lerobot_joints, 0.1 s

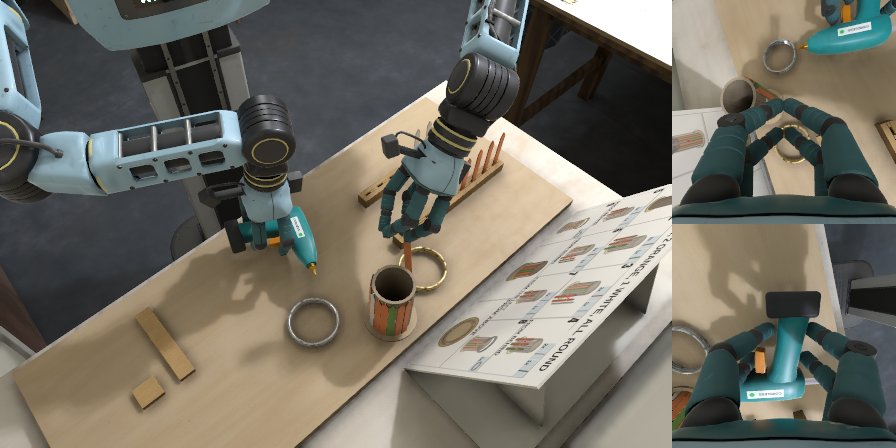R joints 67 15 -83 94 -111 100 82, 407 -20 76, -6 -13 -99, -99 9 5, 30, tips 19 -17 131, 19 29 131, -19 26 131, -19 -38 131. L joints 97 53 -114 96 121 -42 13, 532 144 138, 17 -58 -80, -95 12 -29, 0, tips 19 6 131, 19 -7 131, -19 -7 131, -19 8 131. Torso joints 752. Base. Camera 893 -107 777, -52 23 -82, 43 90 -3
{"right_j1.pos": 66.7, "right_j2.pos": 15.3, "right_j3.pos": -83.1, "right_j4.pos": 93.7, "right_j5.pos": -111.0, "right_j6.pos": 100.0, "right_j7.pos": 82.0, "right_grip.pos": 27, "right_thumb_x.pos": 18.8, "right_thumb_y.pos": -16.7, "right_thumb_z.pos": 131.1, "right_index_x.pos": 18.6, "right_index_y.pos": 29.2, "right_index_z.pos": 130.9, "right_middle_x.pos": -18.6, "right_middle_y.pos": 25.9, "right_middle_z.pos": 131.1, "right_ring_x.pos": -18.6, "right_ring_y.pos": -37.9, "right_ring_z.pos": 130.8, "left_j1.pos": 97.2, "left_j2.pos": 53.1, "left_j3.pos": -114.1, "left_j4.pos": 95.9, "left_j5.pos": 120.6, "left_j6.pos": -42.1, "left_j7.pos": 13.1, "left_grip.pos": 0, "left_thumb_x.pos": 18.9, "left_thumb_y.pos": 5.9, "left_thumb_z.pos": 130.7, "left_index_x.pos": 18.6, "left_index_y.pos": -7.0, "left_index_z.pos": 130.8, "left_middle_x.pos": -18.6, "left_middle_y.pos": -7.3, "left_middle_z.pos": 130.7, "left_ring_x.pos": -18.6, "left_ring_y.pos": 7.6, "left_ring_z.pos": 130.7, "t1.pos": 752.0, "forward.pos": 0.0, "left.pos": 0.0, "turn_left.pos": 0.0}

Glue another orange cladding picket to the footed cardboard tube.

{"right_j1.pos": 66.7, "right_j2.pos": 15.3, "right_j3.pos": -83.0, "right_j4.pos": 93.8, "right_j5.pos": -111.0, "right_j6.pos": 100.1, "right_j7.pos": 82.2, "right_grip.pos": 13, "right_thumb_x.pos": 18.7, "right_thumb_y.pos": -11.4, "right_thumb_z.pos": 129.3, "right_index_x.pos": 19.6, "right_index_y.pos": 22.2, "right_index_z.pos": 129.1, "right_middle_x.pos": -17.6, "right_middle_y.pos": 18.7, "right_middle_z.pos": 129.2, "right_ring_x.pos": -17.6, "right_ring_y.pos": -31.2, "right_ring_z.pos": 130.3, "left_j1.pos": 96.3, "left_j2.pos": 47.8, "left_j3.pos": -114.4, "left_j4.pos": 95.2, "left_j5.pos": 118.4, "left_j6.pos": -38.8, "left_j7.pos": 17.9, "left_grip.pos": 0, "left_thumb_x.pos": 18.9, "left_thumb_y.pos": 3.0, "left_thumb_z.pos": 129.8, "left_index_x.pos": 18.6, "left_index_y.pos": -3.5, "left_index_z.pos": 129.0, "left_middle_x.pos": -18.6, "left_middle_y.pos": -3.7, "left_middle_z.pos": 129.1, "left_ring_x.pos": -18.6, "left_ring_y.pos": 3.9, "left_ring_z.pos": 129.1, "t1.pos": 752.1, "forward.pos": -0.1, "left.pos": 0.0, "turn_left.pos": 0.0}
